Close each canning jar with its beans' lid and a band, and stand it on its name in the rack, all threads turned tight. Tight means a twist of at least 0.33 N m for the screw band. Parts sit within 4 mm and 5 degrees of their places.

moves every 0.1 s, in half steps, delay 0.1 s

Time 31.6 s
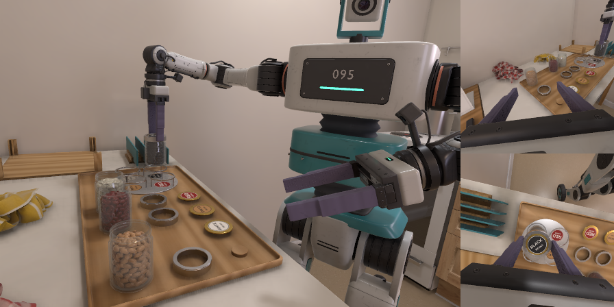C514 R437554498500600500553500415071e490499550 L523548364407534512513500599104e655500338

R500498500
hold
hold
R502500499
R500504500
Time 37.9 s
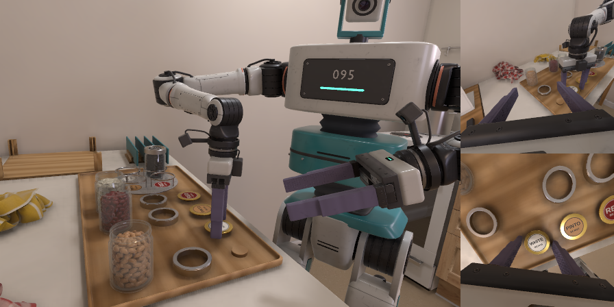C514 R496587409500600500508500600080e453512470 L523548364407534512513500599104e655500338

R500500500
R500500500500500500477
hold
hold
hold
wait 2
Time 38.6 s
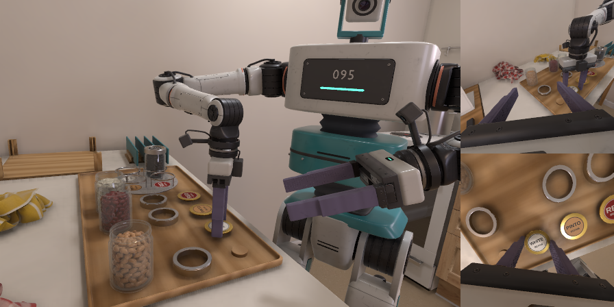C514 R496587409500600500508500600065e454512470 L523548364407534512513500599104e655500338

hold
R500500500500500500490
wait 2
R498482501
R496462500
R489444502
R484430505500502500500
R473428509500504500500
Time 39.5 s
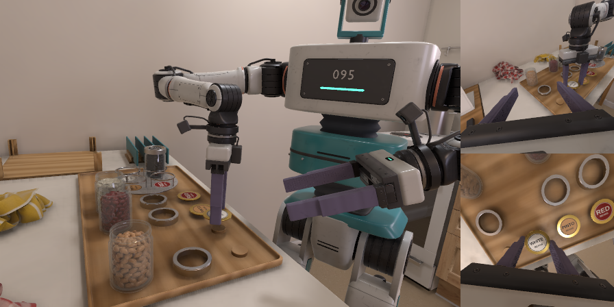C514 R494578409500600500508500600065e453509471 L523548364407534512513500599104e655500338

R459434512500504500500
R445442513500504500500
R436450516502504499500
R421458520502506499500
R409464523500506500500
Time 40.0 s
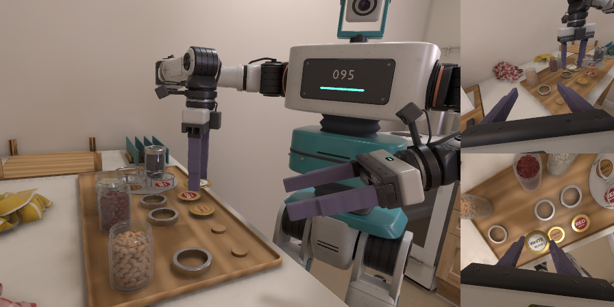C514 R480561413500600500512500599065e452501481 L523548364407534512513500599104e655500338

R402474527501506502500
R398480527501506502500e505488548
R398486527501506502500
R398490527499506503500
R396496528499506503500
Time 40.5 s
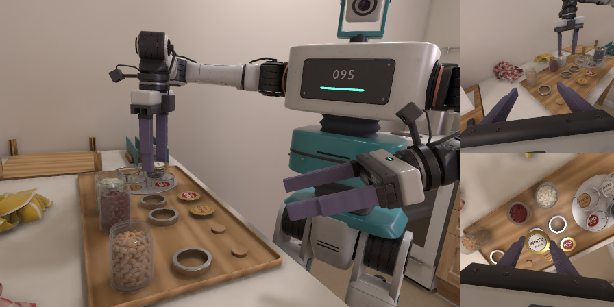C514 R453555420501600500518500598065e452498494 L523548364407534512513500599104e655500338

R396502528501506502500
R401510525501506502500
R414516522
R444524514499502503500
R473526506
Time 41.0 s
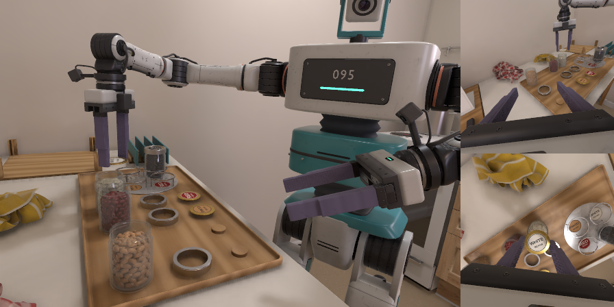C514 R427557427501600500522500597065e453499497 L523548364407534512513500599104e655500338

R491516501
hold
hold
hold
R502508499
R502516499
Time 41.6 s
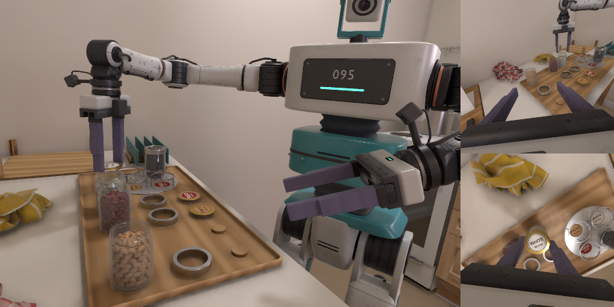C514 R425560428500600500523500597065e453500498 L523548364407534512513500599104e655500338

R502520499
R502518499
R500512500
R500506500502502499513
hold
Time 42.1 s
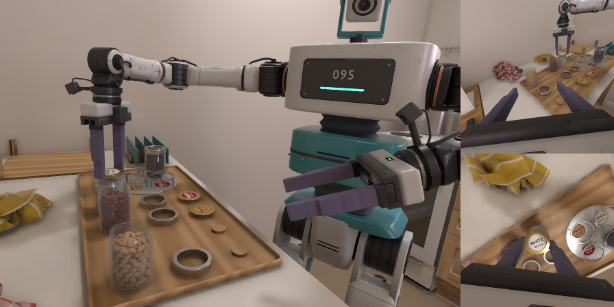C514 R426564427500600500523500597065e453501498 L523548364407534512513500599104e655500338

R500502500500500500500
hold
hold
hold
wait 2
R503488501
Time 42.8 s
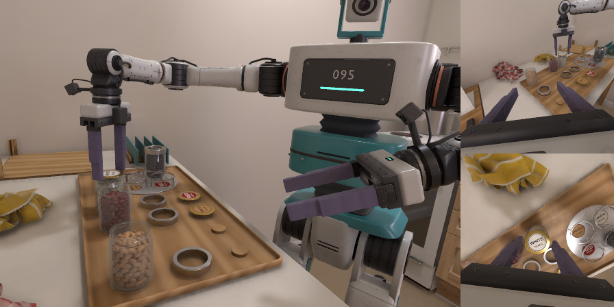C514 R426565428500600500523500597078e453501497 L523548364407534512513500599104e655500338

R506474503500496500500
R526472513500486500500
R547480526500474500509
R566496538500458500500
R576512544499448498500
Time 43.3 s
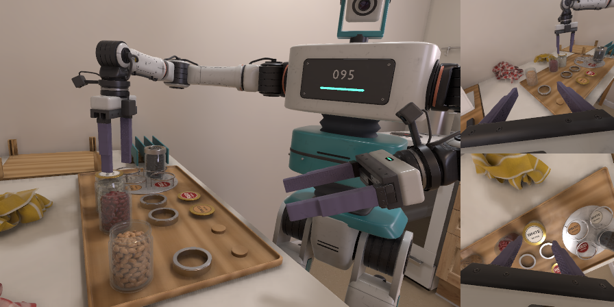C514 R431560430500600500513500599078e454500502 L523548364407534512513500599104e655500338

R571532540499448498500
R557548531502450499500
R540562521502454499500
R524568514501460497500
R514558508499472498500
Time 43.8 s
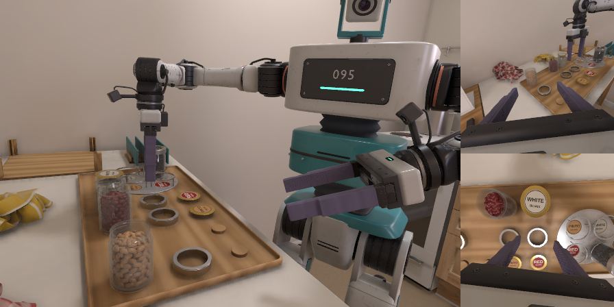C514 R448569440499600500466500594087e458502514 L523548364407534512513500599104e655500338

R504540502500486500500
R500518500
R500506500
R500500500500500500500
R500500500
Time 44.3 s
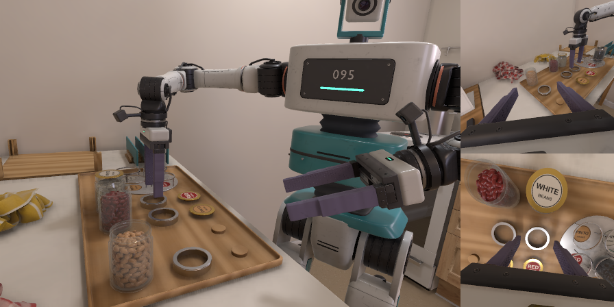C514 R450579441500600500453500588087e459503515 L523548364407534512513500599104e655500338

R500502500
R500512500
R501522502
R500530500
R500534500e496498493
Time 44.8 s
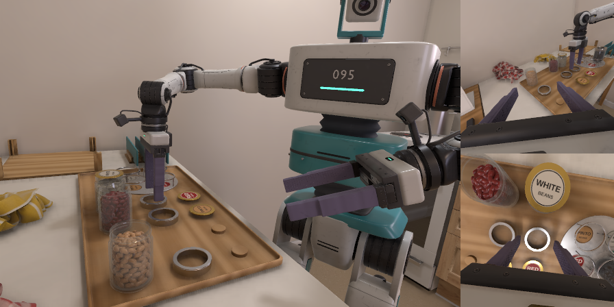C514 R450582441500600500453500588087e459504515 L523548364407534512513500599104e655500338

R500528500
R499518498
R503512501
R500506500
hold
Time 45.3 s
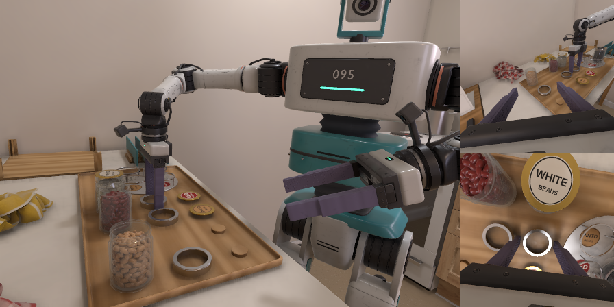C514 R450588441500600500453500588087e458504514 L523548364407534512513500599104e655500338

hold
R500500500500500500468
hold
hold
hold
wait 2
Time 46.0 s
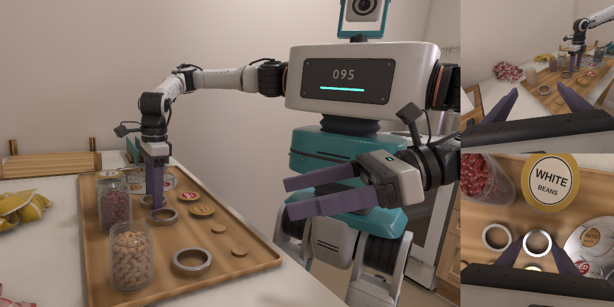C514 R450588441500600500453500588072e458504514 L523548364407534512513500599104e655500338

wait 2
R500486500
R500468500
R498442497500496500500
R493420495500490500500
R483412491502488499500
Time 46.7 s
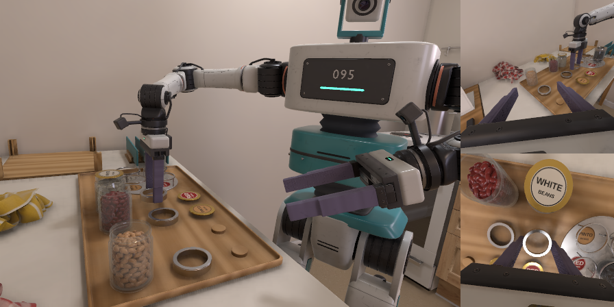C514 R450581441500600500452500588072e459503515 L523548364407534512513500599104e655500338

R474416487502488499500
R466430481500488500500
R458446476500488500500
R446462471500488500500
R437476467501488502500
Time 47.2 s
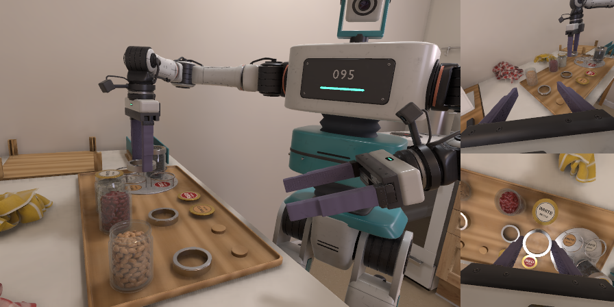C514 R442560436501600500442500581072e456500510 L523548364407534512513500599104e655500338

R433492465501488502500
R438506464501490502500
R459518477499494503500
R481522490
R493516500 L501500502
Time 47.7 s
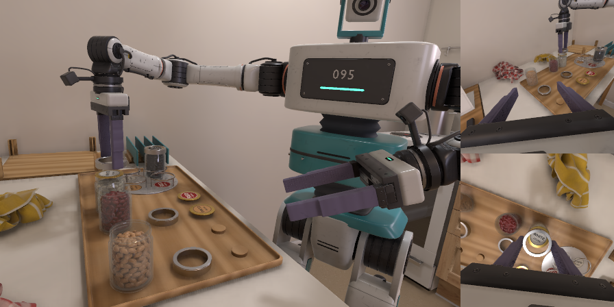C514 R426559428501600501434500575072e453500497 L523548364407534512513500599104e655500338

hold
hold
hold
R502504499
R503510501
R503518501
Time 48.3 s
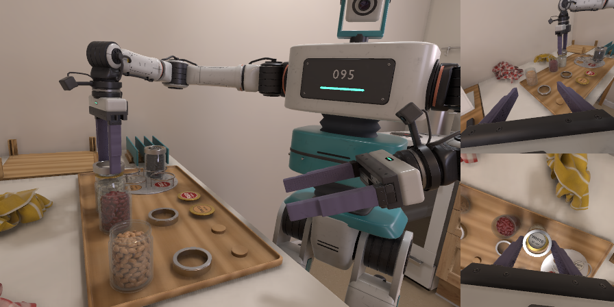C514 R425561428500600500434500575072e453501497 L523548364407534512513500599104e655500338

R501524502
R500520500
R500512500500504500500
R499508498500524500500e499496498
R499508498499548498500e499496498
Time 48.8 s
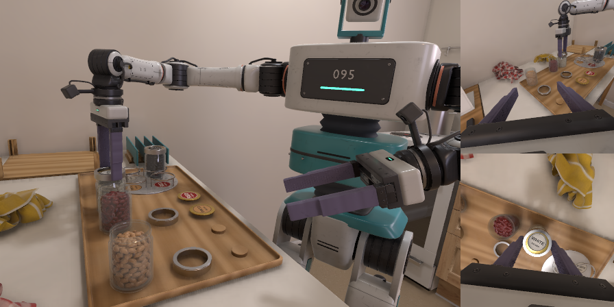C514 R426565428500600500435500576072e453502498 L524548364407534512513500599104e655500338

R497508499499576498500e499498498
R498508504502598499500
R499508503502606499500
R499508503502608499500
R500508504499608498500
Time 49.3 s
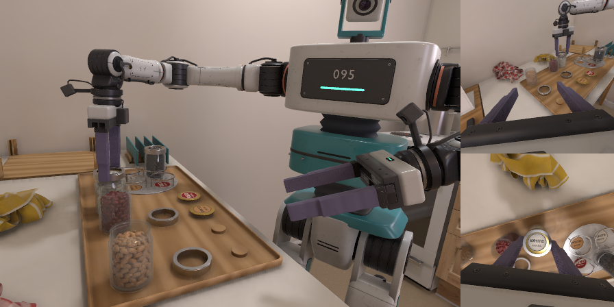C514 R426565427500600500502500600072e453501497 L524548364407534512513500599104e655500338

R500508504499608498500
R500510504501608497500
R499510503501608497500
R499510503502608499500e499498498
R500510504502608499500e500496500
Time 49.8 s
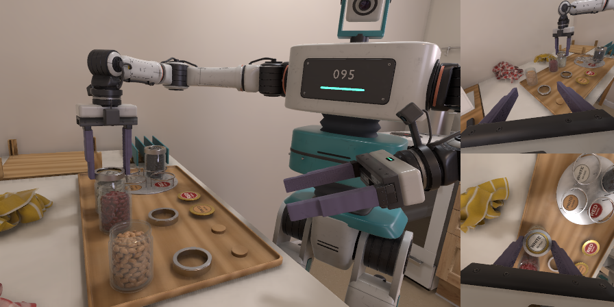C514 R426565427500600499586501551072e453502498 L524548364407534512513500599104e655500338

R500510504501608497500e500502500
R502510503499608498500e500502504
R502510503502608499500
R502510503502606499500
R504510502501606497500
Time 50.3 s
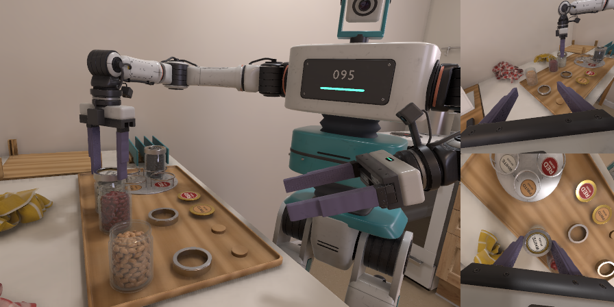C514 R425565427499600500589500454072e453501497 L524548364407534512513500599104e655500338

R503510501499608498500
R503510501499608498500
R503510501499608498500
R504510500500608500500e499500498
R504510500502606499500e500496500
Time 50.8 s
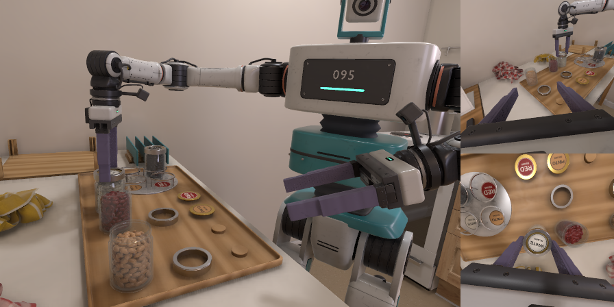C514 R425566428500600500508500400072e453502498 L524548364407534512513500599104e655500338

R504510500499606498500
R503510501499608498500
R503510498499608498500
R503510498499604498500
R503510498499590498500
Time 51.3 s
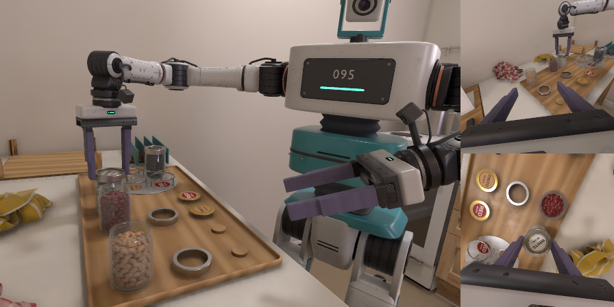C514 R425566428500600500420500440072e453502498 L524548364407534512513500599104e655500338

R503508498499570498500
R503508498501540497500
hold
R499508498500502500500
hold
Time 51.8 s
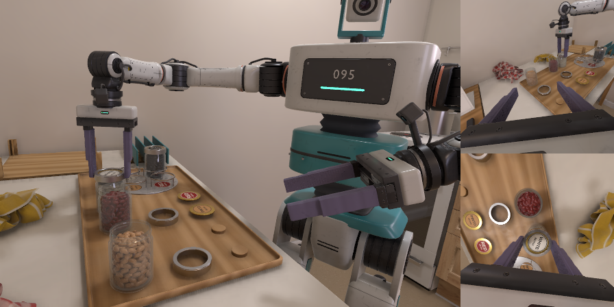C514 R426566428500600500401500488072e453503498 L524548364407534512513500599104e655500338

hold
R499502498 L492502507
R499492498500496500500 L485506513
R502476499500478500500 L474510527500502500500
R507458500500452500500 L465510539
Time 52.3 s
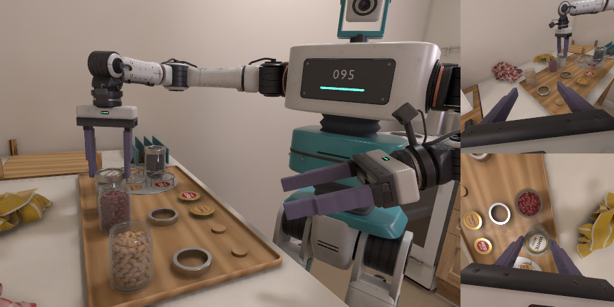C514 R426566428500600500401500487072e453502498 L522548366407534512513500599104e653501337

R517456502500422500500e498482504 L456512548500504500500
R524460502500400500500e502482508 L450514554
R530468504500392500500 L447516556500504500500
R534476503500390500500 L448516558
R534482503500390500500 L450516557500502500500e417524497
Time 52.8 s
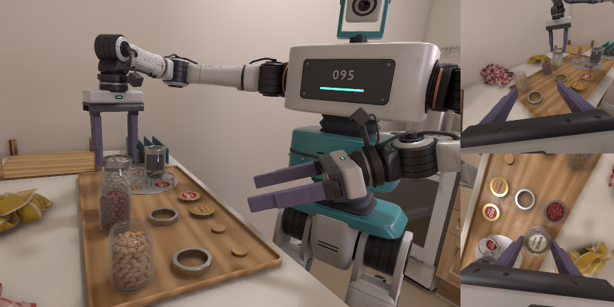C514 R431556428500600500437500422072e453499499 L509552379407534516517500599104e634507332

R534488503500390500500 L450516557501504502500e419522503
R534490503499390498500 L449516555e419520508
R534490503499390498500 L449514555500504500500e420522514
R534492503500390500500 L449514555
R533492502500390500500 L449516555500504500500
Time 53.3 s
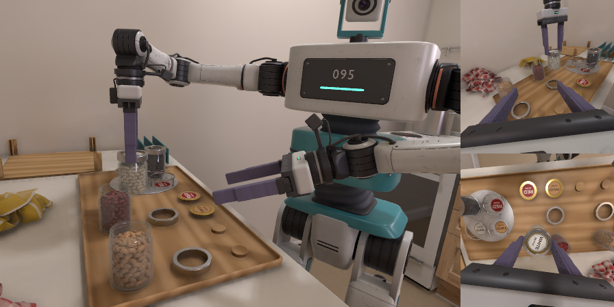C514 R440553429500600500536500407072e454499502 L495556395408534519520500598104e611514334

R533494504500390500500 L450516557500504500500
R533496504500390500500 L449516555e427518530
R534496503500390500500 L450516557500504500500e429512534
R534496503500390500500 L450516557
R537496504501390497500 L449514555500504500500
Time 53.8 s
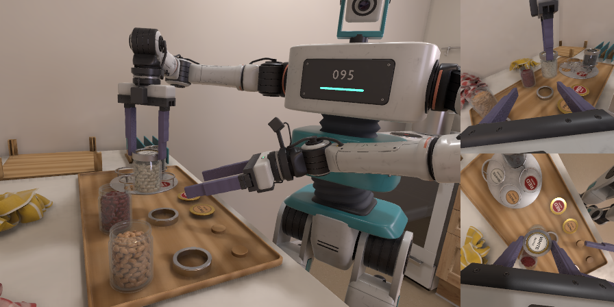C514 R449552430500600500599500486072e455499504 L480561410408534522523500597104e591519342

R537498504501390497500 L450514557500504500500
R539498503500388500500e502494503 L450516557500504500500e444514546
R539498503500388500500 L450516554e446510547
R537496504500390500500 L455514549500502500500e453510546
R533498504500390500500 L462512543500502500500e461508541
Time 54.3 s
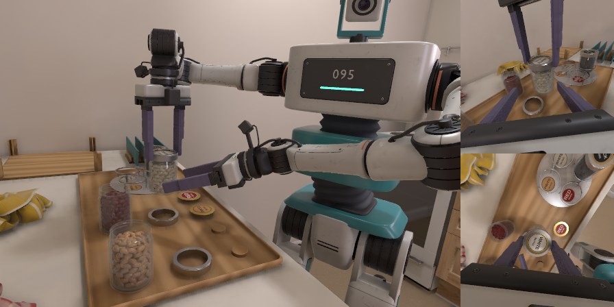C514 R460552431500600500561500579072e455499505 L466565426409534524526500597104e575524354

R524498502500390500500 L474508531500502500500e476508530
R515498503500390500500 L483504519e486504520
R507498500500390500500 L492502507
R503498501500394500500
R500496500500412500500
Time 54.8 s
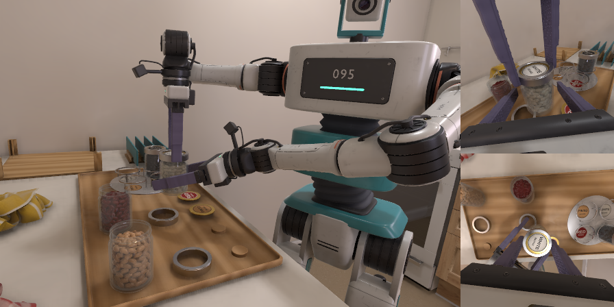C514 R465552432500600500461500592072e455499505 L459567433410534526527500596104e569526362

R500496500500438500500 L500500500500500500460
R500498500500468500500 L500500500500500500460
R500498500500488500500 L500500500500500500460
hold
L502500499500500500460
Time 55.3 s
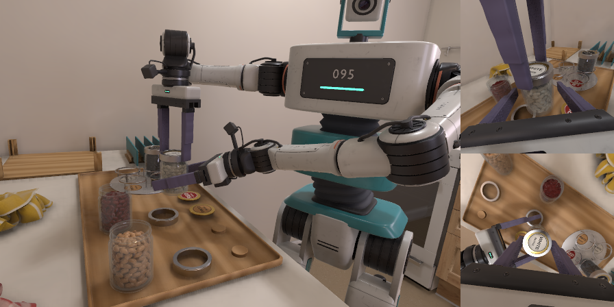C514 R465552432501600500422500562072e455499505 L459567433410534526527500596096e569526362

L502500499500500500481
hold
hold
hold
hold
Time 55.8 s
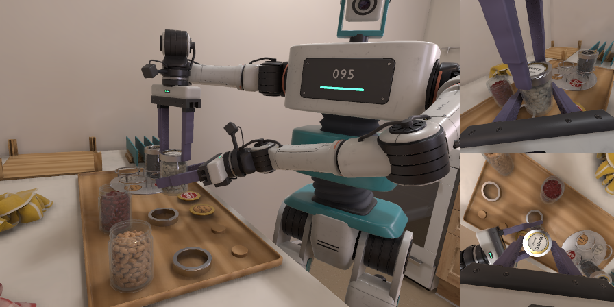C514 R465552432501600499422501562072e455499505 L459567433410534526528500596070e569526362

hold
R501498502501528502504
R501498502503558501500
R500498500502580499500
R500498500500596500500
R500498500501602502500e500494500 Le500502500
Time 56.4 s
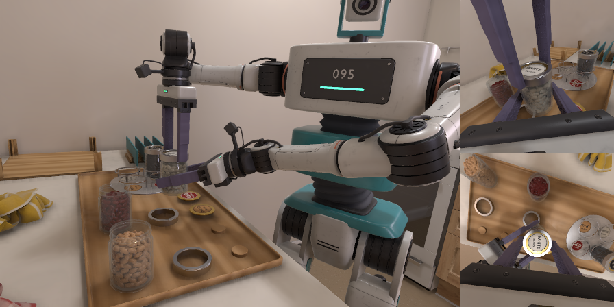C514 R465552431501600500450501586072e455500505 L459567433410534526528500596070e569526362

R500498500502602499500
R500498500502604499500
R500498500500604500500
R500498500501602502500
R500498500500602500500
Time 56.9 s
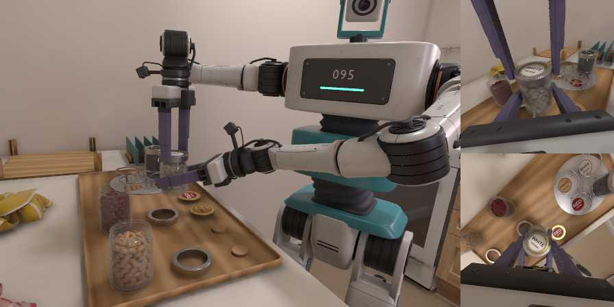C514 R465552431500600500543500590072e455499505 L459567433410534526528501596070e569526362

R498498501500602500500e503496501
R498498501500602500500
R498498501501602502500
R498498501501602502500
R498498501501602502500e501496502
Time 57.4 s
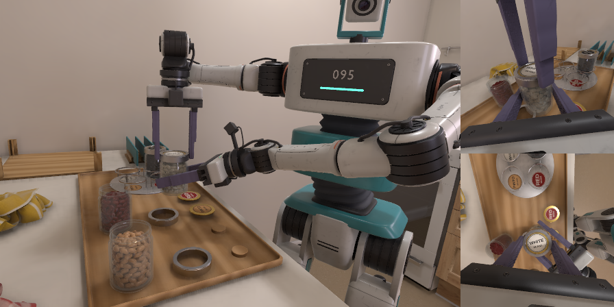C514 R465552431501600500599499516072e455499504 L459567433409534526528501596070e569526362

R499498503501600502500
R499498503501586502500
R499498503501570502500
R498498501501552502500
R498498501501540502500
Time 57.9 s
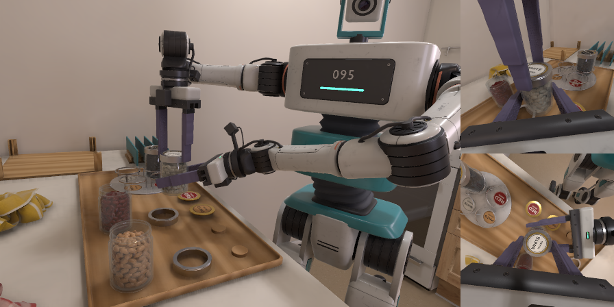C514 R465553431501600500579499438073e455499505 L459567433410534527529500596070e569526361

R498498501501522502500 L501498502
hold
hold
R496498498498508501490 L501498502500496500534
hold
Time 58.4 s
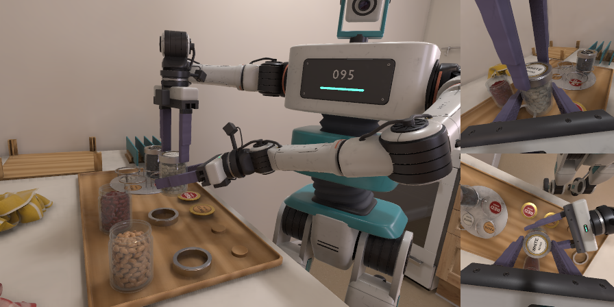C514 R465553431501600500568500427072e455499505 L459567433410534528530500595070e569525361

R497498499
hold
hold
L502498503
hold
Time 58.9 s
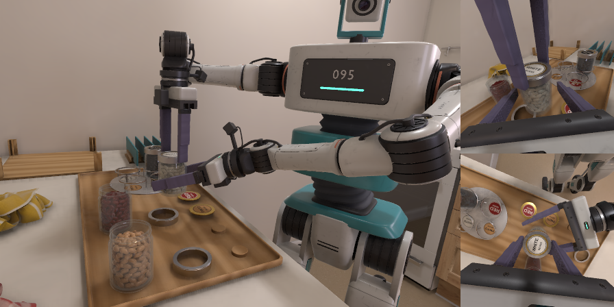C514 R465553431500600500565500424071e455499505 L459567433410535527529500596104e569525361

hold
R498496501 L503498501
R490496510 L516498495
R479498524 L532500488
R462498545500502500500 L558500480
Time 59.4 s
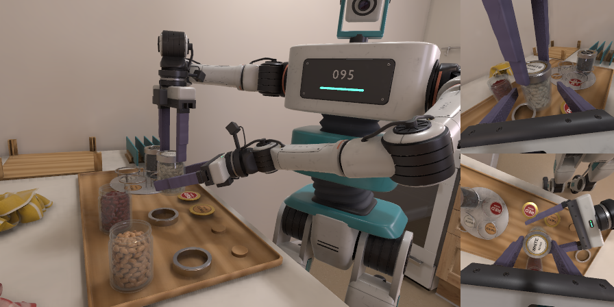C514 R463552433500600500566499425071e455499506 L462567432410534526528500596104e570525360

R445496564501504502500 L578498471500498500500e554502450
R436496574501504502500 L584492454e565494444
R433498576500504500500 L579484441498496501500e574488441
R431498577500506500500 L572480428498496501500e580480442
R432498579501506502500 L566478422500496500500e586474445
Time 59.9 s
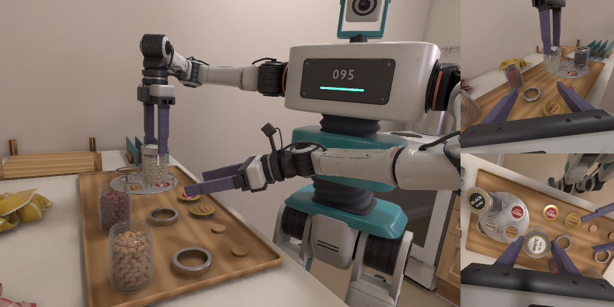C514 R447553451501600499563499422071e462499522 L482565420409534524526500597104e585525347

R434498578503506501500 L561476418500496500500e590470452
R433498576503506501500 L560474417500494500500e593464458
R433500576501506502500 L560476417500494500500e599462463
R434500578501506502500 L559476418501494502500e602464473
R435502575 L559474418
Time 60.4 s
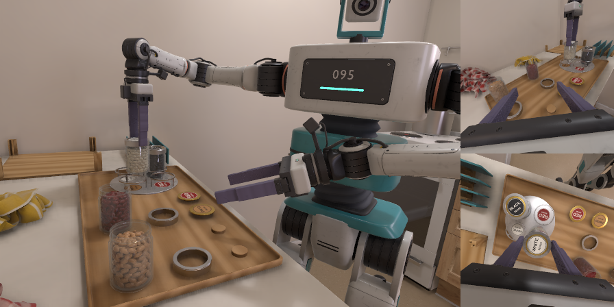C514 R428553473501600500558500419071e470499533 L499558398408534519521500598104e610517335

R440502567501504502500 L559476418500496500500
R455504549 L560476417499494498500
R471504530 L560476419500494500500
R487502514e498506501 L558476420500494500500
R498498504e501506502 L554478425500494500500
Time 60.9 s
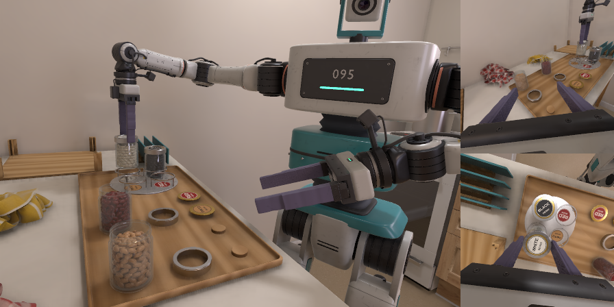C514 R416555487500600500556500417071e472498535 L516551375407534515516500599104e640507333

Re500504500 L540482445
L526488464500498500500
L512496481
hold
hold
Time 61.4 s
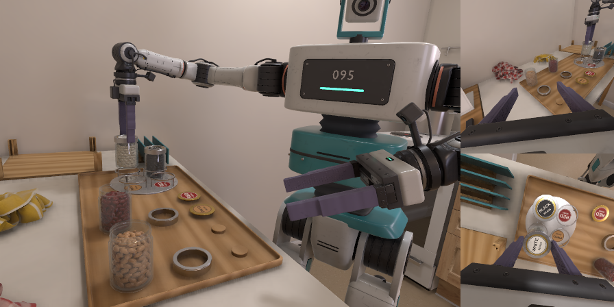C514 R416555487500600501556501417071e472499535 L524548364407534513514500599104e655501338

hold
R503500501
R505504501497502499500
R504512502
R504520502500500500500
R501528502
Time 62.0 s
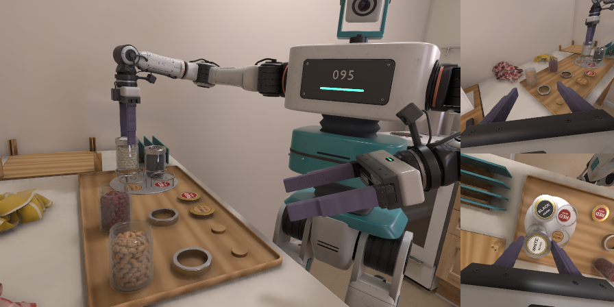C514 R417557487500600499556499417071e473499536 L523548364407534513513500599104e655501338

R501532502
R502530499
R500522500
R500512500
R500504500
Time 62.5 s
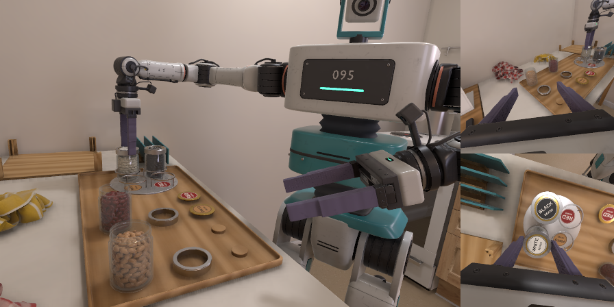C514 R417565487500600500556500417071e473499537 L523548364407534513513500599104e655501338

hold
hold
R500502500500500500516
hold
hold
hold
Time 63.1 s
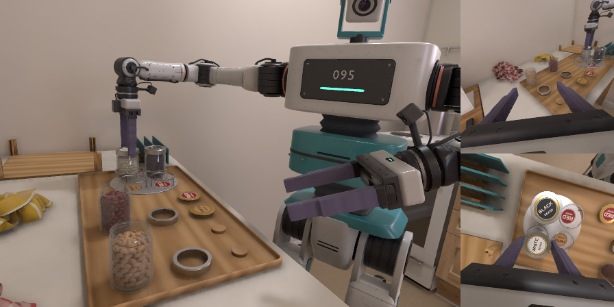C514 R417565487500600500556500417075e473499537 L524548364407534513513500599104e655501338

hold
hold
R502492499
R502478499500498500500
R511466491500490500500
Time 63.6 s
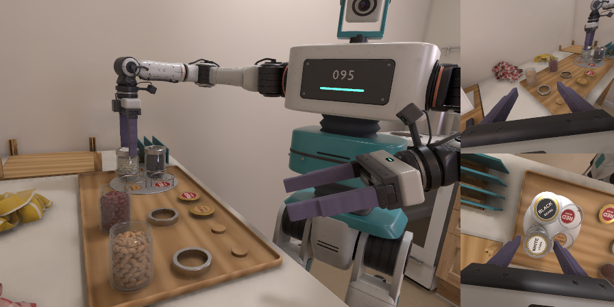C514 R417564487500600500556500417087e474499537 L524548364407534513513500599104e655501338

R526462478500476500500
R545472462500460500500
R566488446500446500500
R578498434499438498500
R581500432501432497500
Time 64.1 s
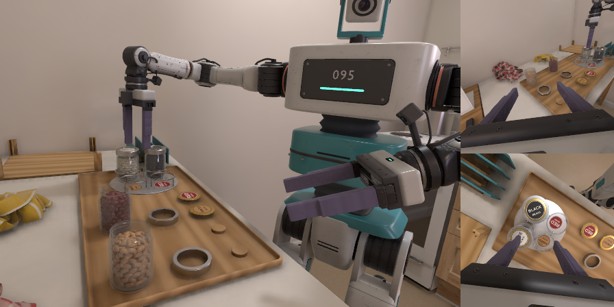C514 R429558477499600500581500442087e474498537 L524548364407534513513500599104e655501338

R581502432500426500494
R581502432499424498500
R581504432499422498500
R581506432499420498500
R580508431499420498500
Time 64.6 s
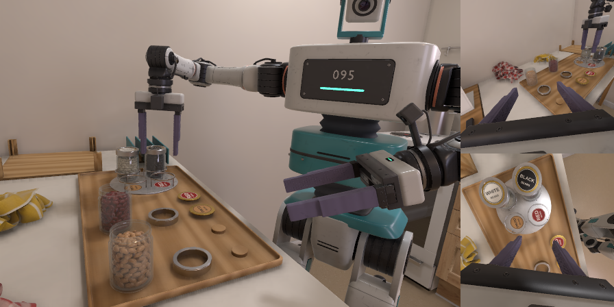C514 R451558459499600500599501510081e470499533 L524548364407534513513500599104e655501338

R579512433499422498500
R579518433499424498500e461502437
R578522434499426498500e461500428 Le499500498
R573528439500432500500e462504423
R566534446500442500500e469508426
